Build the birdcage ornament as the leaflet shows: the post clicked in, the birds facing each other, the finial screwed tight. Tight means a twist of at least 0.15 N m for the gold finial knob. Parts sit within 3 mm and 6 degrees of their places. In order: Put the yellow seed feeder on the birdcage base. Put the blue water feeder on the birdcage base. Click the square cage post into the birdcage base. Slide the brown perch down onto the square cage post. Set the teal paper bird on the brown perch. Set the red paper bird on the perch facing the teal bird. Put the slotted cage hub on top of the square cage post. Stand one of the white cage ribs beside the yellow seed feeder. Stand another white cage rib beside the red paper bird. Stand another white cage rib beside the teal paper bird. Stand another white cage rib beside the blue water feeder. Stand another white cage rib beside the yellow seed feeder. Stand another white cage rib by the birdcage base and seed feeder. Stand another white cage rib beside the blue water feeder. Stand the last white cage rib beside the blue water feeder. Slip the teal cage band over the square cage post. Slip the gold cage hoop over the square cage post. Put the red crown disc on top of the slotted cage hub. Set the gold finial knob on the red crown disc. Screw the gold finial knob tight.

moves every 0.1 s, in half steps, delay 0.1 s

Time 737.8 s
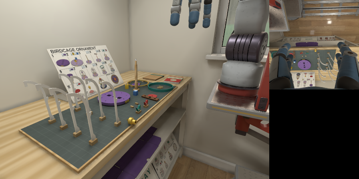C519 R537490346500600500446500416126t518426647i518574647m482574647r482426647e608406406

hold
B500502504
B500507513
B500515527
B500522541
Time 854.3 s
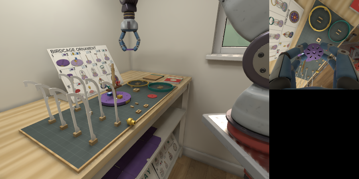C519 R494511464499600499600501497033t519476646i518525646m482528646r482472646e548427388

R444500386498496499500
R445502388498496499500
R448512398498496499500
R457524411497496501500m500489498r500511498
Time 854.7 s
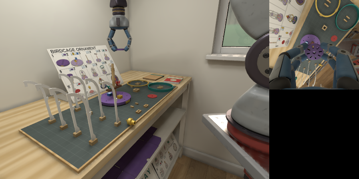C519 R483510441500600500600500500033t519476646i518525646m482528646r482472646e546421375

R470540440499496502500
R484544464
R492538485
R497524495t500503499i500495499m500490497r500510497
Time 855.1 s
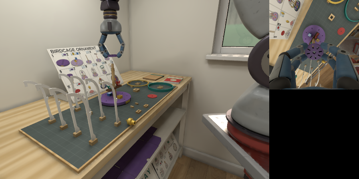C519 R476517427499600500600501503033t519476646i518525646m482528646r482472646e544420370

R500514500i500496499r500509497
hold
Ri500495499m500489497r500510497
Rt499505498i500492498m500486496r500514496
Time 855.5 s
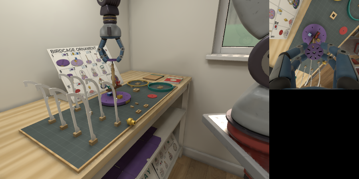C519 R476521426499600499600501503033t519476646i518525646m482528646r482472646e543420370

Rt499507498i500490497m500484496r500516496
R497500501
R497502501
R497508501m500485496r500515496
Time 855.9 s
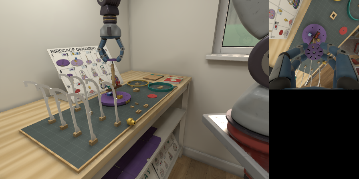C519 R475520426499600499600501503032t519476646i518524646m482528646r482472646e543420370

R500510500
R500512500i500491498
R500510500
R500512500
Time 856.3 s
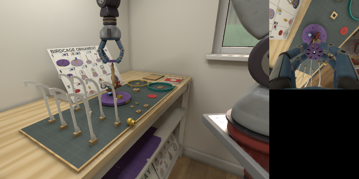C519 R475523426499600499600501503032t519476646i518524646m482528646r482472646e542421371

R500512500
R500512500
R500512500t500506499i500492498m500486496r500514497
R500514500
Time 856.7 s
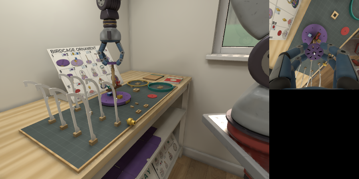C519 R475525426499600499600501503032t519476646i518524646m482528646r482472646e541421371

R500514500
R500512500t499505499m500487497r500513497
R500512500t499503499i500495499m500489497r500511497
R500512500t499502499i501496499m501490498r501509498
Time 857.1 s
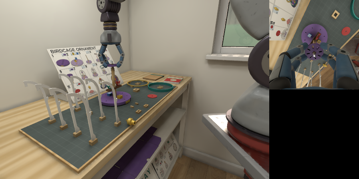C519 R475527426499600499600501503032t519476646i518525646m482528646r482472646e541422372

R500510500t499502499i501498499m501492498r501508498
hold
R500502500t500505499i501494499m501487497r501513497
Rt500507498i501490497m501483495r501516495
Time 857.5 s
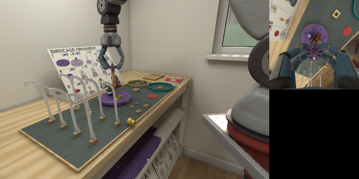C519 R475529426499600499600501503033t519476646i518525646m482528646r482472646e540422372

Rt500508498i501488497m501482495r501518495
Rr501517495
Rt499499501i500497501m500491499r500509499
Rt499481505i500517505m500507503r500492503
Rt499465504i500538504m500528504r500472504
Rt500457500i500543500m500544500r500456500
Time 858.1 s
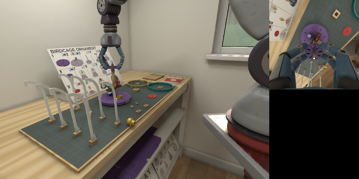C519 R475529426499600499600501503039t519472648i518527648m482529647r482471647e540422372

Rt500468496m500538498
Ri500518496m500522496r500478496
Rt500493498
Rt500498499
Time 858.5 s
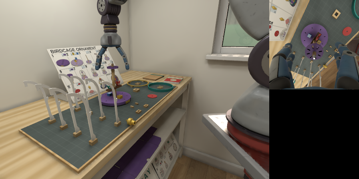C519 R475529426499600499600501503125t518428647i518569648m482572648r482429648e540422372

Rt500499499
hold
R500490500
R500478500500498500500t500503501i500499500m500499500r500501500
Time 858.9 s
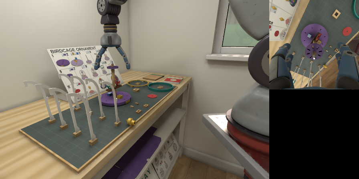C519 R475529426499600499600501503126t518426646i518574647m482574647r482426647e540422372

R501462496500488500500t500506501i500496500m500495500r500505500
R501452490500472500500t500507501i500494500m500494500r500506500
R503454482500448500500t500509500i500492500m500492500r500508500
R506464475500424500500t500509499i500491499m500491499r500509499
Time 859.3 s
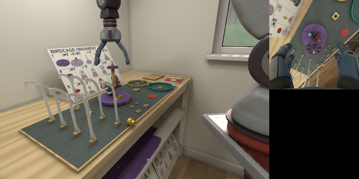C519 R475522425499600499599501512122t518432647i518569647m482569647r482431647e542420370

R506476468500404500500t500508499i500490499m500490499r500510499
R508482463502394501500t500506500i500490500m500490500r500510500
R508490463502390501500t500505500i500490500m500490500r500510500
R508494461500388500500t500506500i500489500m500489500r500511500
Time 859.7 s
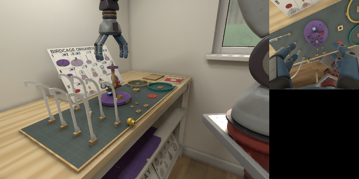C519 R477517419499600500573501568099t518442646i518558647m482557646r482443646e546417365

R506498460500388500500t500506500i500489500m500488499r500512499
R509498459499388502500t500507500i500489495m500488494r500512494
R508500461499388502500t500508500i500489491m500488490r500512490
R508500461499390502500t500508498i500489486m500489486r500511486
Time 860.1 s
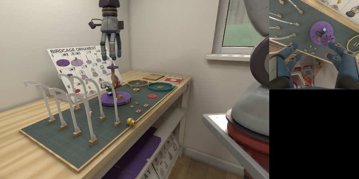C519 R478516411499600500502500600079t518449647i518544646m482543645r482457645e549414360

R508502461499390502500t500508494i500490488m500490489r500510489
R508504461500388500500t500508491i500490492m500490494r500510494
R506508462500388500500t500509488i500490497m500490498r500510498
R506510460498388499500t500510489i500490499m500490499r500510499
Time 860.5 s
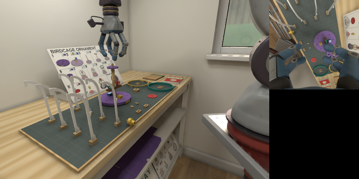C519 R480516403499600499430500571054t518460641i518530631m482529631r482471631e552412356

R508510463497388501500t500510493i500490500m500489500r500511500
R508510461497388501500t500508497i500495500m500495500r500505500
R508510463498390499500t500506499i500495500m500495500r500505500
R506512460498388499500t500505500i500496500m500497500r500503500
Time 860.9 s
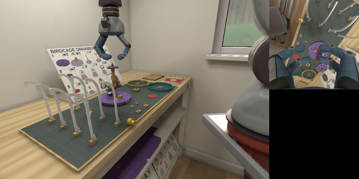C519 R482518395500600498400500499031t518472631i518519631m482518631r482482631e554411353

R506510462498388499500t500506500i500496500
R508510463500388500500t500506500
R508510461500388500500t500506500
R508510461499388497500t500505500
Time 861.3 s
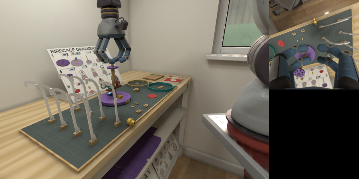C519 R483520387502600498431500428020t518480631i518515631m482515631r482485631e555410350

R506512460499390497500t500501500i500497499m500497499r500503499
R506512460500390500500t500503498i500493497m500493497r500507497
R508510461500388500500t500500499i500500499m500499500r500501500
R508510463501388498500t500502501i500502501m500502501r500498501
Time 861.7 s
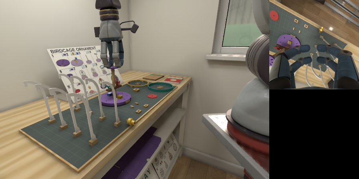C519 R485523379504600500503500400013t518483630i518513630m482513630r482487630e556409346

R507510464501396498500i500504502
R506508466500406500500t500501501
R506506475500428500500
R503504484500452500500
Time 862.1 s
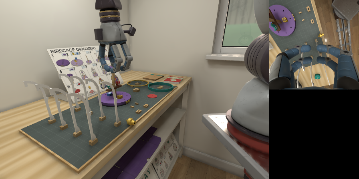C519 R486525371503600504570500429013t518485631i518514631m482514631r482486631e558408343

R502504492500476500500
hold
R500500500
hold
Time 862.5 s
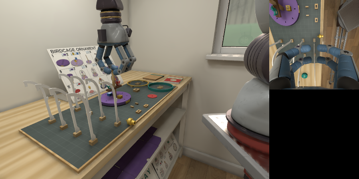C519 R487525369502600505584501446013t518485631i518515631m482514631r482486631e559408342

hold
R500508500
R498516499501500498500
R498532499
R500546500
